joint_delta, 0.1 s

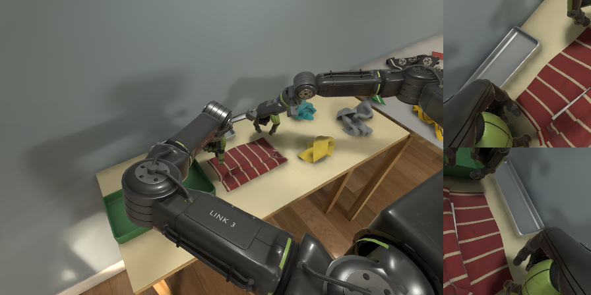R joints 80 32 -90 84 74 -50 15, 573 -73 857, -4 -2 -100, 76 65 -4, 13, tips 15 27 124, 15 66 125, 7 44 74, -10 40 66, -21 39 59. L joints 93 33 -106 88 -103 61 -132, 547 133 864, -26 6 -96, -94 20 27, 17, tips 15 -25 124, 15 -69 125, 6 -44 74, -10 -40 66, -21 -39 59. Torso joints 382. Base. Camera 53 390 1515, 59 -32 -74, -50 -87 -2

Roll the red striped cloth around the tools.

R487498516458583524341499t500500500i500500500m500500500r500500500l501500500 L502501501501502502499499t500498499i500503499m500500501r500499499l500500499 B500500500
